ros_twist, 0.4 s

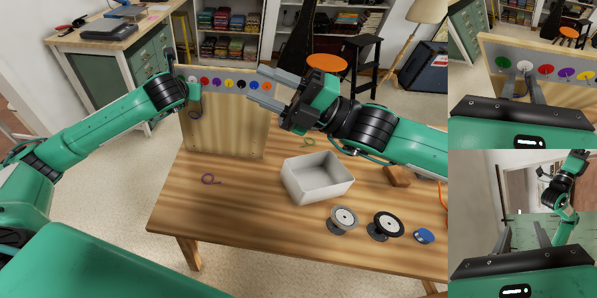R 472 82 494, -1 97 25, 4 25 -97, 44. L 662 328 331, 87 15 -47, 17 -99 -1, 27. Camera 131 28 684, 64 23 -73, 33 -94 0

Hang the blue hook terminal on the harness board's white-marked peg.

right_twist: {linear: {x: 0.000, y: 0.000, z: 0.000}, angular: {x: 0.00, y: 0.00, z: 0.00}}
right_gripper: {position: 0.044}
left_twist: {linear: {x: -0.095, y: -0.016, z: 0.050}, angular: {x: 0.00, y: 0.00, z: 0.00}}
left_gripper: {position: 0.060}
